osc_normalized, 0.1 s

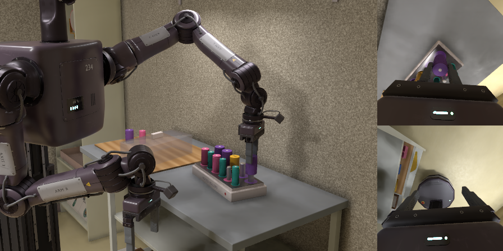R 377 -93 39, 0 0 -100, 0 -100 0, 110. L 518 382 128, 0 0 -100, -5 -100 0, 37. Base. Camera 917 -984 605, -40 88 -25, 91 42 0

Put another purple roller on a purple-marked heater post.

[0.000, 0.000, 0.000, 0.000, 0.000, 0.000, -1.00, 0.001, -0.002, -0.051, 0.000, 0.000, 0.000, 0.50, 0.000, 0.000, 0.000]
